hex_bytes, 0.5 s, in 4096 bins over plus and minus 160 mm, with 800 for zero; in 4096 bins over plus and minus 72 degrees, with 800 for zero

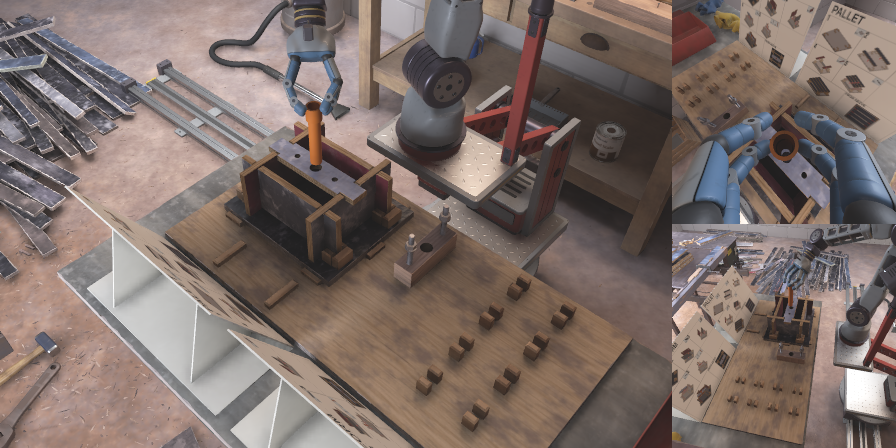R -62 784 1047, 2 72 -69, -100 0 -2, 24, tips 18 -20 147, 18 20 147, -18 22 147, -18 -22 147. Camera 1984, -2 73 69, 100 2 0

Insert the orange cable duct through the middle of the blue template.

79B81880B80080A800CFC8008008008008008008007F280080081A800
